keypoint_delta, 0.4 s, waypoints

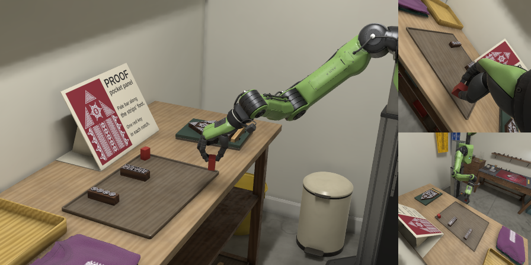R 67 728 1548, -4 99 17, -100 -5 6, 16, tips 15 32 124, 24 63 125, 6 63 125, -10 43 56. Base. Camera 854, 1 39 92, 100 -3 0

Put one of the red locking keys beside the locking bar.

R496505495486498503515499501t503523490i498488496m500487495r500499501 B465501471
